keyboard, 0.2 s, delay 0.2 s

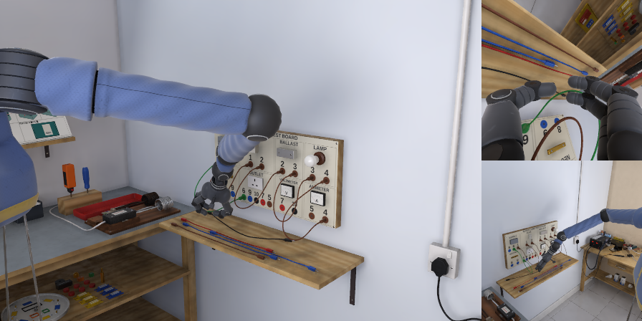R -127 659 1844, -22 80 56, -93 -34 12, 17, tips 0 -20 158, 15 19 160, -15 19 160. Base. Camera 1577, 0 24 97, 100 1 0

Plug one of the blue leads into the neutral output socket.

> d1 f1 w1 q1 l1
